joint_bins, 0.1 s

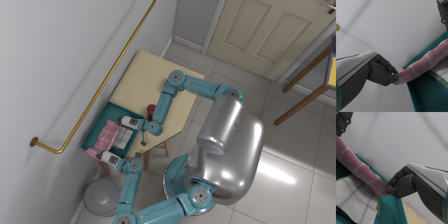R joints 82 13 -103 102 1 -89 102, 565 9 881, 53 1 -85, 85 1 53, 0, tips 15 39 124, 21 52 125, 4 52 125. L joints 100 50 -123 124 -5 -71 112, 562 211 898, 53 1 -85, -85 -1 -53, 0, tips 15 -40 124, 22 -53 126, 3 -53 125. Torso joints 258. Base. Camera 249 414 2213, 8 -40 -91, -92 -39 10

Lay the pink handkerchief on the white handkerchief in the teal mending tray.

126 128 126 129 127 126 130 0 128 128 128 128 128 128 128 128 128 126 128 127 129 126 127 129 0 128 128 128 128 128 128 128 128 128 128 128 128 128
